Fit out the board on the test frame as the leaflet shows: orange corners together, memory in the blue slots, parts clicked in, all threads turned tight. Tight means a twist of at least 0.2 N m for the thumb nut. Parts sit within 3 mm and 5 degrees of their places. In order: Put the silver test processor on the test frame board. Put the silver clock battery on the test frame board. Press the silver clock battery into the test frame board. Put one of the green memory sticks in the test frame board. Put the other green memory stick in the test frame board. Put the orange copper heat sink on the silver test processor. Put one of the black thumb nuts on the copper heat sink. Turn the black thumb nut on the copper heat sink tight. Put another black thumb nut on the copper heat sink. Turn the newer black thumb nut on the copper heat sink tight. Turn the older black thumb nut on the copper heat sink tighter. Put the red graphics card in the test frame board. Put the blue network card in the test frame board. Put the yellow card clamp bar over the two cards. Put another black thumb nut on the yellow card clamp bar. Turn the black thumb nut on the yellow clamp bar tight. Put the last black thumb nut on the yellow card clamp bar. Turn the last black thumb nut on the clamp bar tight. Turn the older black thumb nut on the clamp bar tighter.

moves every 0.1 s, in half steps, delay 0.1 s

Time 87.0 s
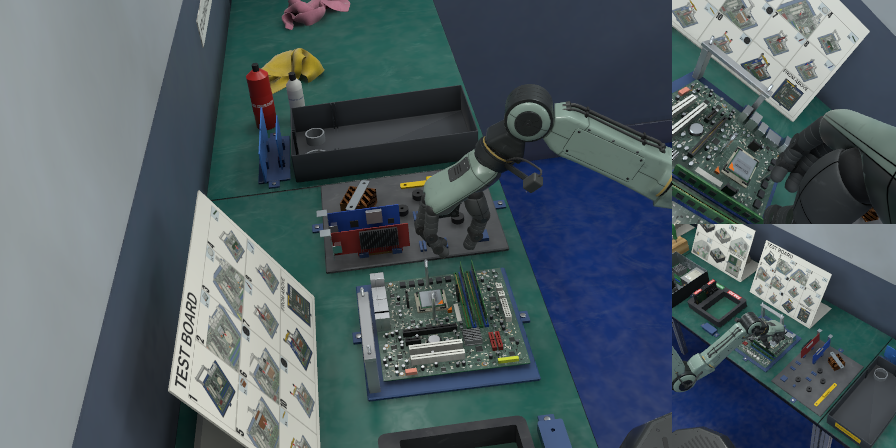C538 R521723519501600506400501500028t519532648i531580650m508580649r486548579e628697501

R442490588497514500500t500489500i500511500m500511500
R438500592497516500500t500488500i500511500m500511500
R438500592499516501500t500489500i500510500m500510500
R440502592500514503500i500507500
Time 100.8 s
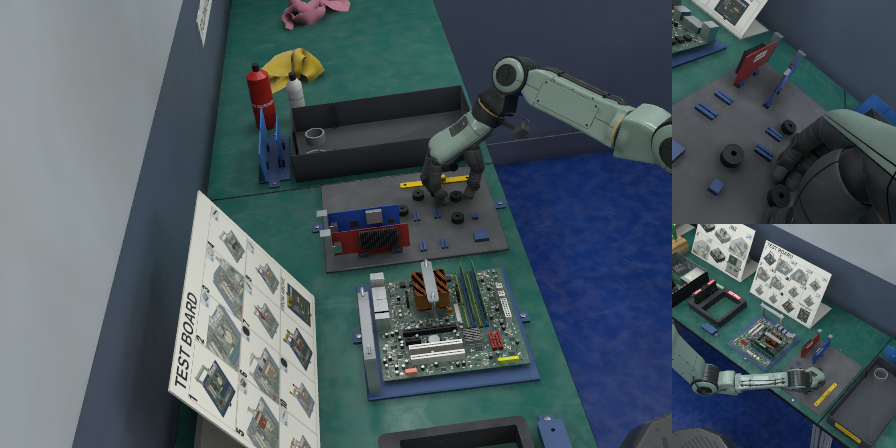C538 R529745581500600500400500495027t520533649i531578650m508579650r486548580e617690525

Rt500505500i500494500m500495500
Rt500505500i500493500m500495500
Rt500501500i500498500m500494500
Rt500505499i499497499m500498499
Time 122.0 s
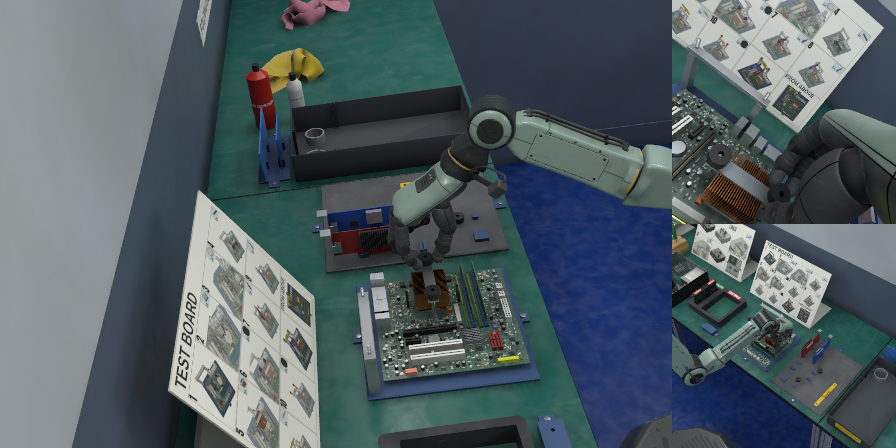C538 R509729518502600500400502495017t520536649i532573650m508573650r486552567e618694503

Rt500499500i500501500m500501500
Rt500497500i500503500m500503500
Rt500494500i499507500m500509500r500498503
Rt500495500i499508500m500509500r500497507
Rt500498500i499505500m500505500r500497508
R498498496501500501500i500501500r500498508
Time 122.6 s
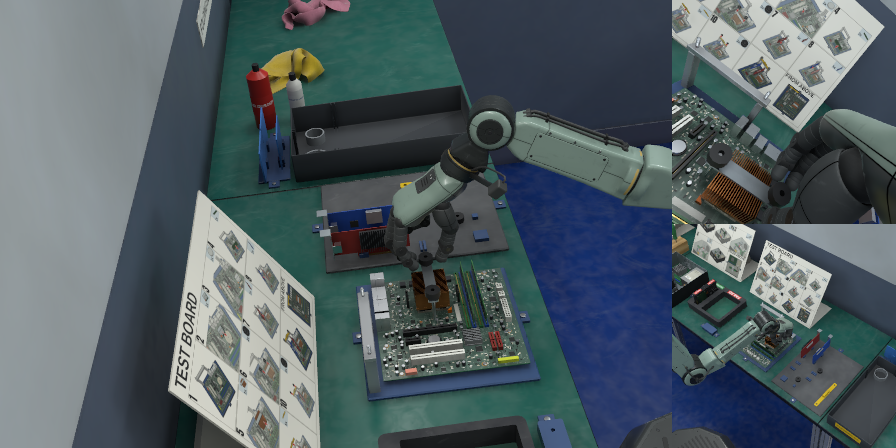C538 R509730518502600500400502495031t520531649i531581650m508581650r487550572e618694503

R484496482500500503500m500499500
R469496471500500503500r500500503
R460498479500500503500r500500502
R457498493t499504499
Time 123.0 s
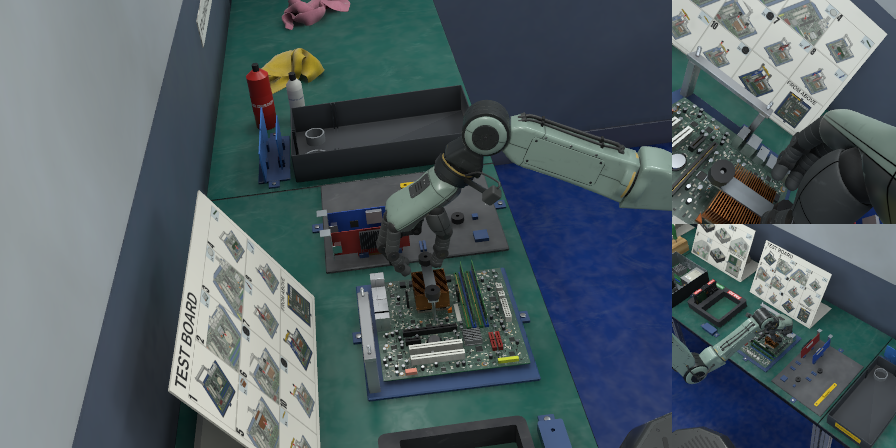C538 R505729513501600500400501495034t520527649i531580650m508581650r487548579e616694502

R464500515t498507499
R475500532t497508499
R494500541t494505499
R514502541t494501500
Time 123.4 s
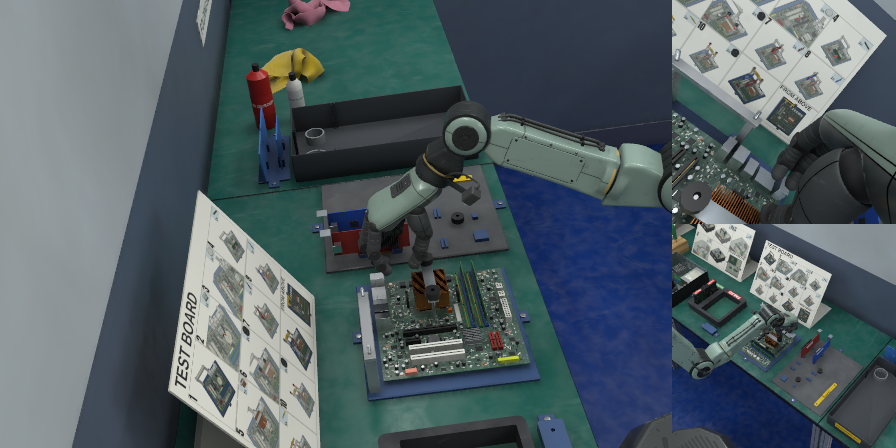C538 R498729516500600500400500495026t523536648i531580650m508581650r487548580e610692504

R532502527t494497500
R541502509t496495501
R538502486t499494501
R527502471t502492502
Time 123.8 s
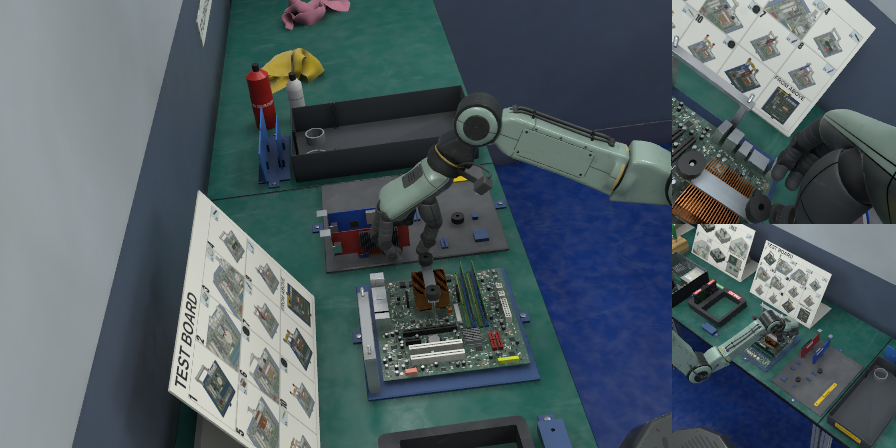C538 R504729521500600500400500495024t515537647i531580650m508581650r487548580e614693505

R506502462t505493502
R488502461t508497501
R470500474t509502500
R459500491t508506499
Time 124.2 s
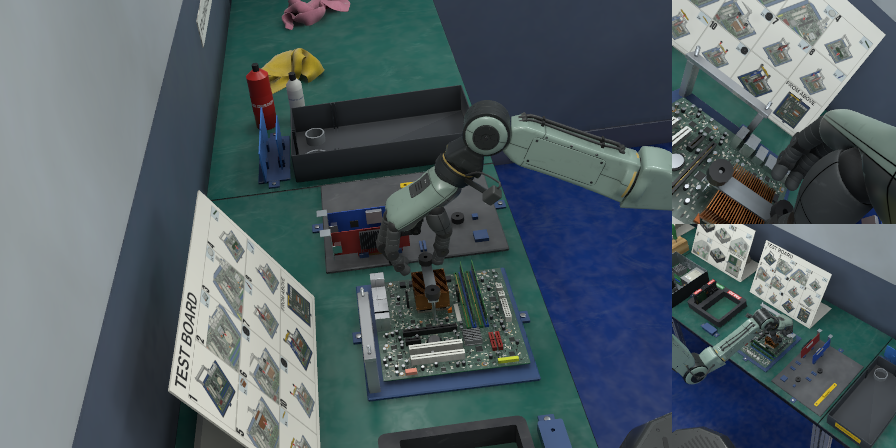C538 R505729514500600500400500495038t517523650i531580650m508581650r487548580e616694502

R461500512t504510499
R473500529t500510499
R493498540t496509499
R513500542t493504499
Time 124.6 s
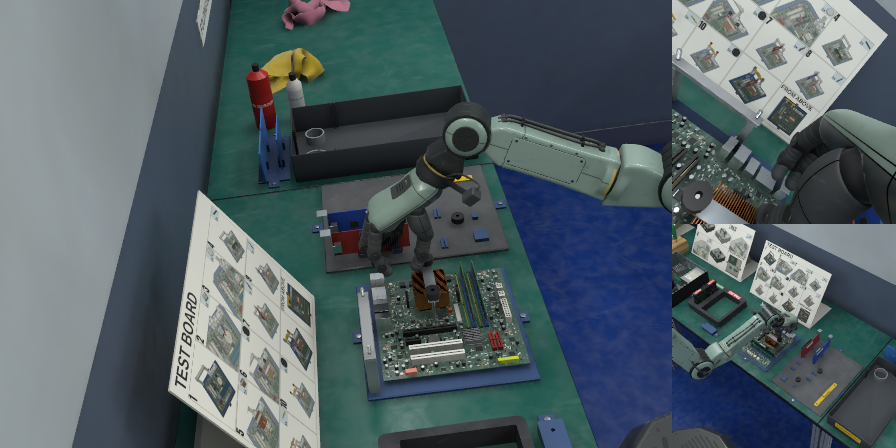C538 R498729516500600500400500495027t527534649i531580650m508581650r487548580e610692504

R531502529t492499500
R541502509t493494501
R539504488t496491502
R529504469t500488502
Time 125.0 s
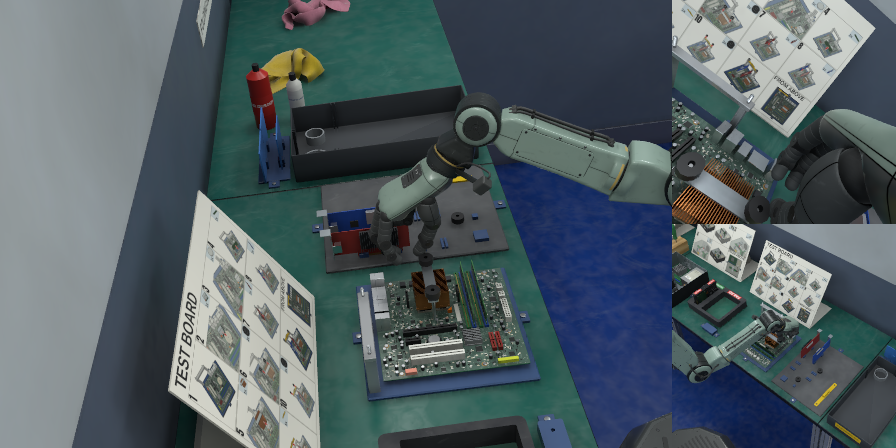C538 R504729521499600500400499495020t516541647i531580650m508581650r487548580e613693505

R510502460t504488502
R490502458t509493502
R469502471t510499501
R459500491t508504500
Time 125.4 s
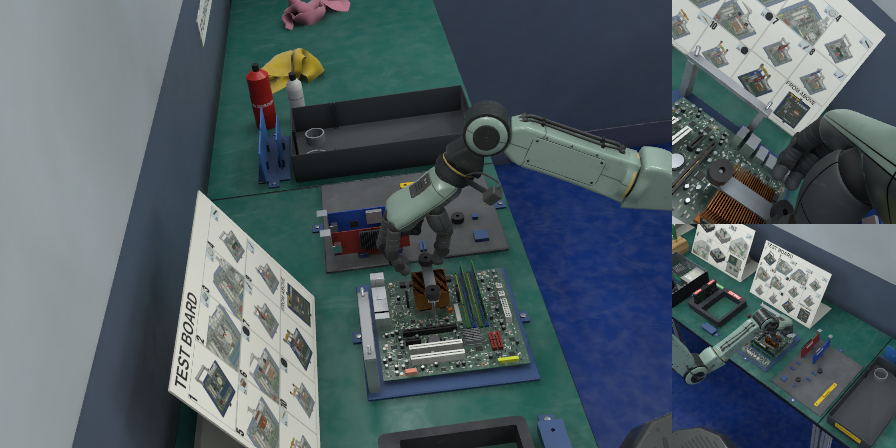C538 R505729514500600500400500495038t516523649i531580650m508581650r487548580e617694502

R462500514t505508499
R471500531t501510499
R493498540t496510499
R513500542t494506499
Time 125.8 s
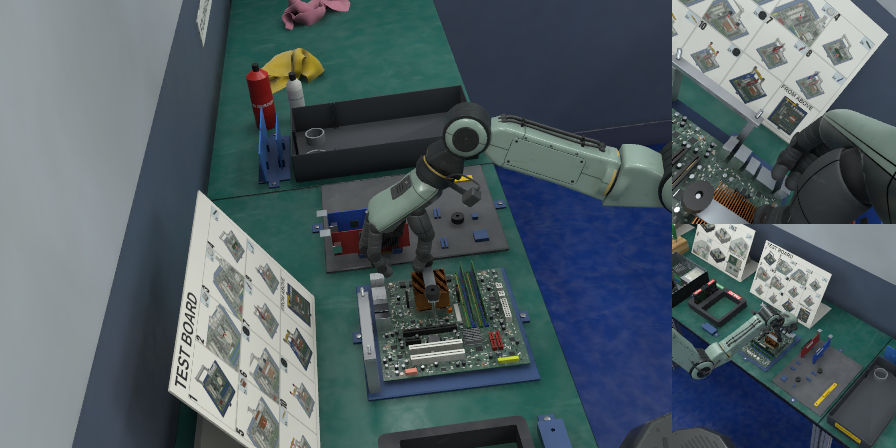C538 R498729516500600500400500495030t529532649i531580650m508581650r487548580e610692504

R531502529t491500500
R541504512t491495501
R541504489t493490502
R532504469t497486503
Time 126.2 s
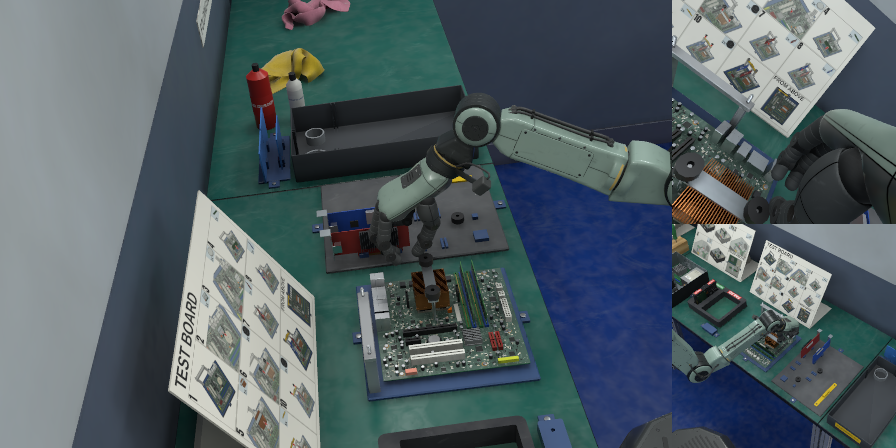C538 R504729521499600500400499495019t517543646i531580650m508581650r487548580e613693505

R510504460t503486503
R490506458t508490503
R471502470t511497501
R459500488t509504500
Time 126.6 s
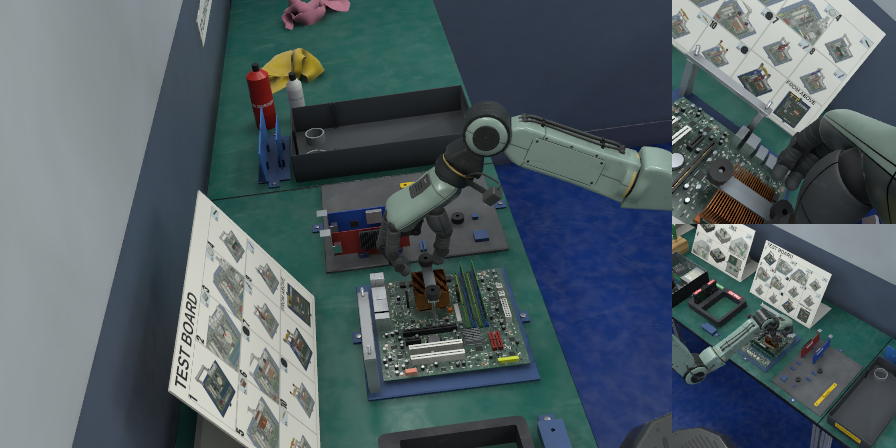C538 R505730514500600500400500495039t515522650i531580650m508581650r487548580e617694502

R462500514t506508499
R473500532t502511499
R491500541t497510499
R511500544t494507499
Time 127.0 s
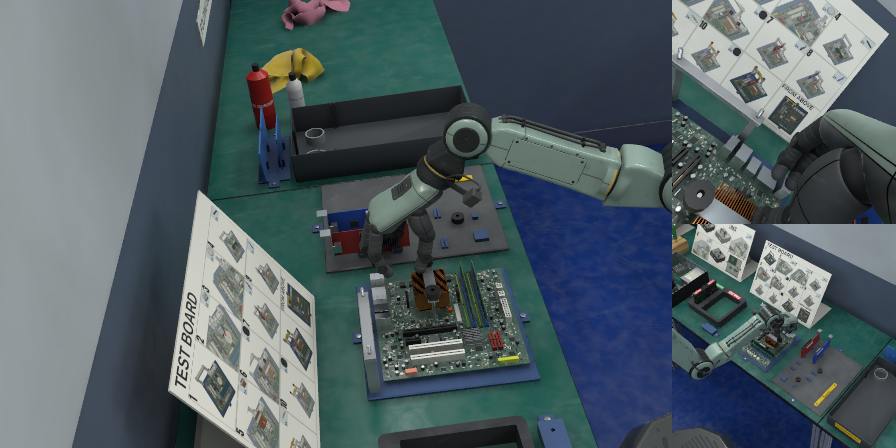C538 R498730516500600500400500495031t530531649i531580650m508581650r487548580e610692504

R531502532t491500500
R543504513t490494501
R541504486t491489502
R533506471t496486503
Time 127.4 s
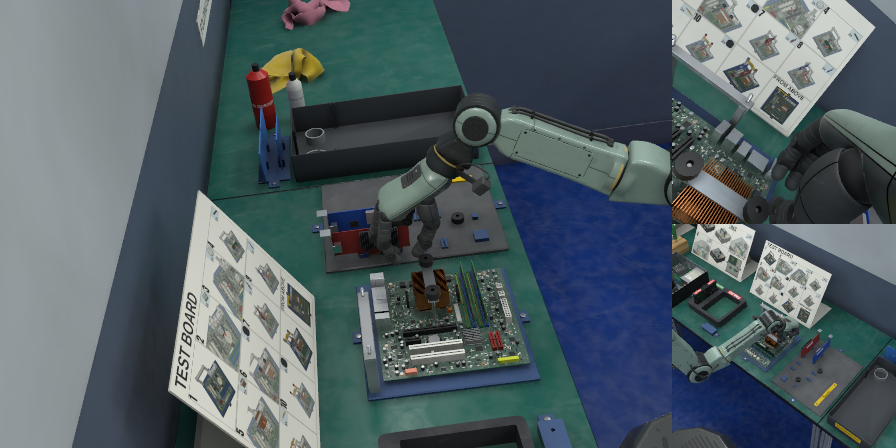C538 R504729521499600500400499495019t517543646i531580650m508581650r487548580e613693505

R526504475t502486503
R521504487t507491502
Rt506497501
Rt503502500
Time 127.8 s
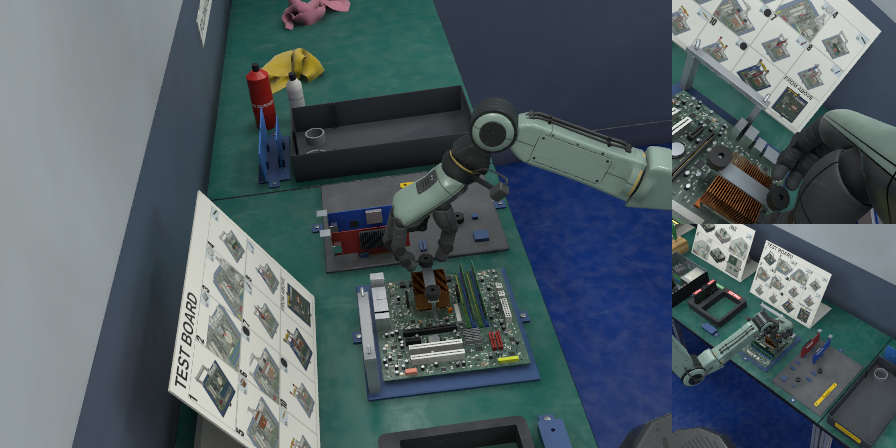C538 R509730517500600500400500495034t517528649i531580650m508581650r487548580e619695503

Rt502504499
hold
R501500496
R502500472t500501500
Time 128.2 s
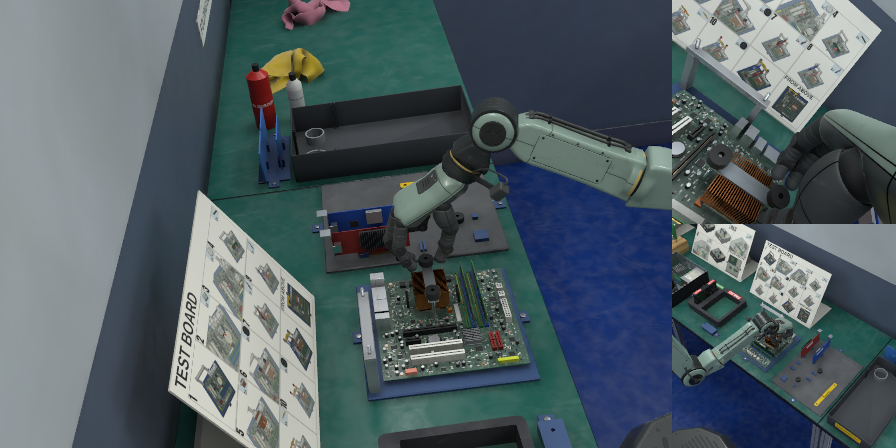C538 R509730517500600500400500495030t519531648i531580650m508581650r487548580e619695503

R506502453
R514502483
R518500528
R507498559
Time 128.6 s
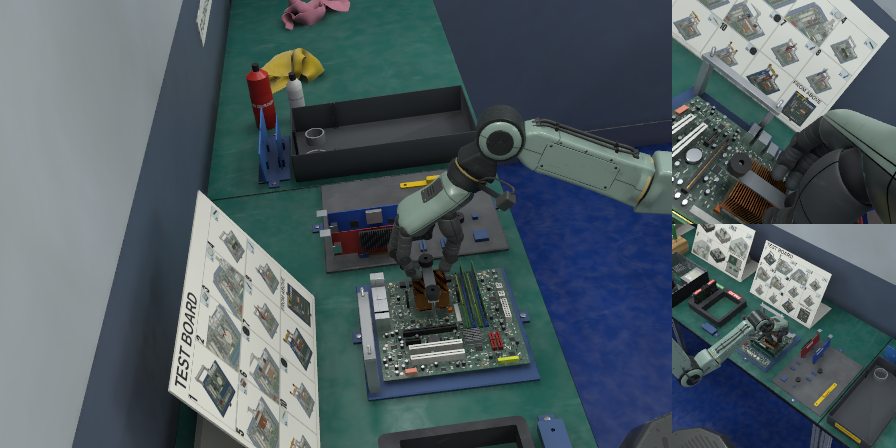C538 R511730513500600500400500495030t519532649i531580650m508581650r487548580e622695501

R494500568
R479502546m499496499
R471500511i499497500m500499500
R478498468
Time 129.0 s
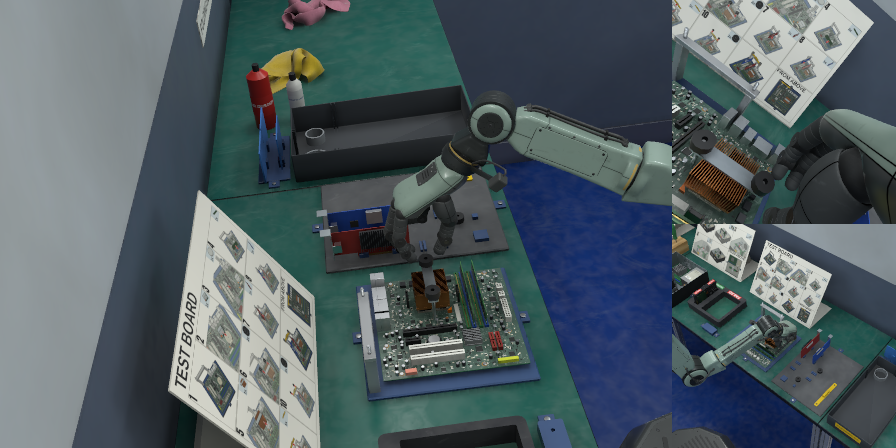C538 R508730524500600499400500495030t519532649i531581650m508580650r487548580e618694504

R491498437
R511500436
R523500450t506505500
R527502492
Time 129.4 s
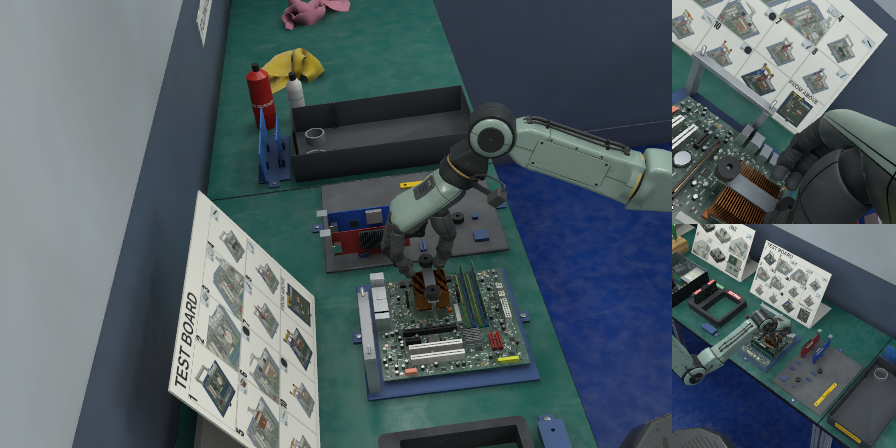C538 R508730512500600500400500495031t518530649i531580650m508580650r487548580e618695502

R524502533t501501500
R509500561
R492500570500498500500m499497499
R479500546500484500500
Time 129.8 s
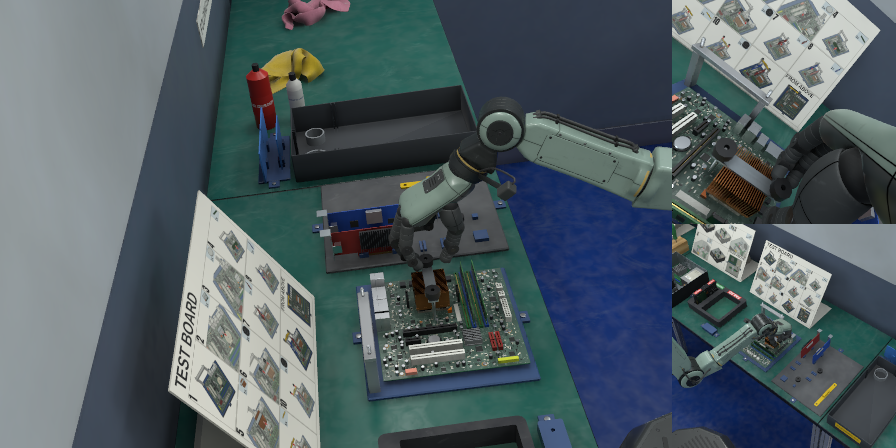C538 R511730519499600500400499494031t520532649i531583651m509582650r487548580e622695502

R472500512501472499500
R478500468501466499500
R490500444500464500500
R507498466500464500500
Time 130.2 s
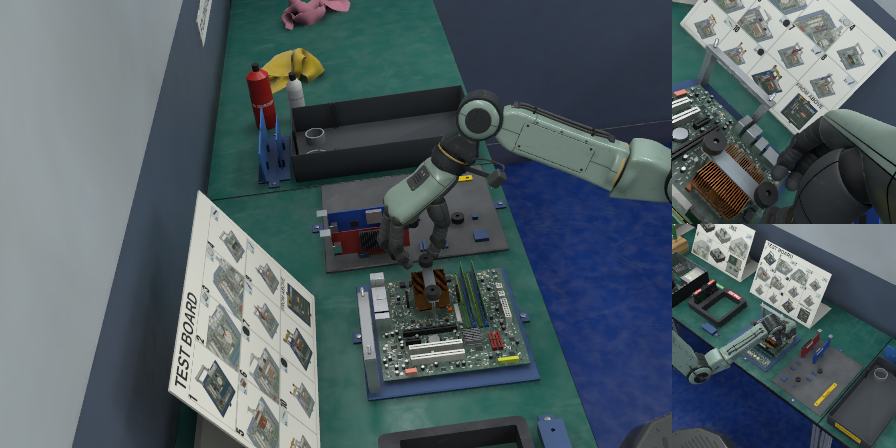C538 R506730519500600500404500473030t518531649i531580650m508580650r487548580e614693506

R518496498499460501500
R513498510497446500500t504505499
R503500506499430499500t501502500
R500500503500442500500
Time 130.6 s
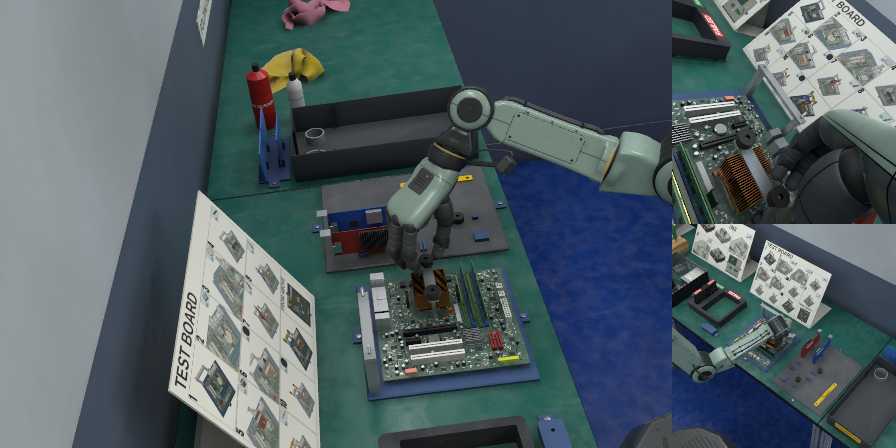C538 R509730517500600500420500440029t520532649i531580650m508580650r487548580e610692509

R500498503499474499500t499499500
hold
R501498499500500500500
hold
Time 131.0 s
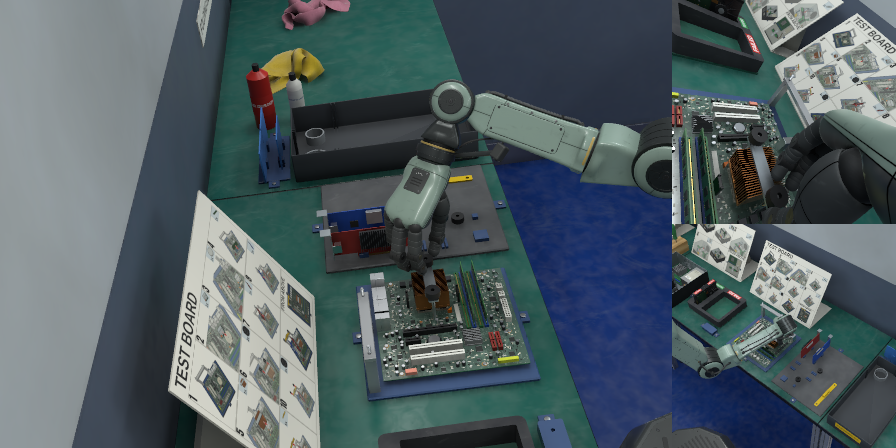C538 R509730517500600500433500425029t519532649i531580650m508580650r487548580e604688512

hold
R499500501
hold
R499500501
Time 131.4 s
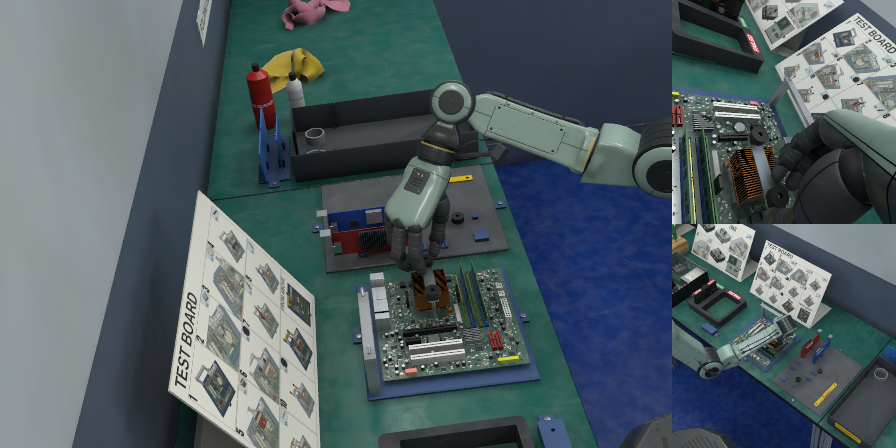C538 R509730517500600500433500425030t519531649i531580650m508580650r487548580e604689512

hold
hold
Ri500499500
Rt500504500i500495500m500496500
Rt500505500i500494500m500495500
